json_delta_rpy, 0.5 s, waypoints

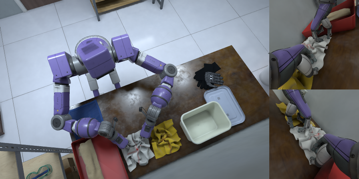R 591 15 14, 2 1 -100, 85 53 2, 21, tips 16 32 122, 23 68 124, 6 68 123, -10 40 63. L 581 157 14, 2 -2 -100, -77 64 -3, 20, tips 15 -32 122, 23 -67 125, 7 -67 124, -10 -40 63. Base. Camera 692 58 1200, -33 11 -94, 33 94 0

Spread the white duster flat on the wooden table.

{"right": {"position": {"x": -4.5, "y": -3.3, "z": -4.2}, "grip": 0.08, "thumb": {"thumb_x": 0.4, "thumb_y": 7.0, "thumb_z": -0.5}, "index": {"index_x": 0.1, "index_y": -7.4, "index_z": -0.5}, "middle": {"middle_x": 0.0, "middle_y": -6.4, "middle_z": 0.2}, "ring": {"ring_x": 0.0, "ring_y": 1.0, "ring_z": -4.0}}, "left": {"position": {"x": -4.5, "y": 5.0, "z": -4.8}, "grip": 0.06, "thumb": {"thumb_x": 0.7, "thumb_y": -8.1, "thumb_z": -0.9}, "index": {"index_x": 0.0, "index_y": 6.3, "index_z": -1.1}, "middle": {"middle_x": -1.0, "middle_y": 6.6, "middle_z": -0.8}, "ring": {"ring_x": 0.0, "ring_y": -1.0, "ring_z": -5.6}}, "base": {"forward": 0.2, "left": -0.2, "turn_left": 0.0}}
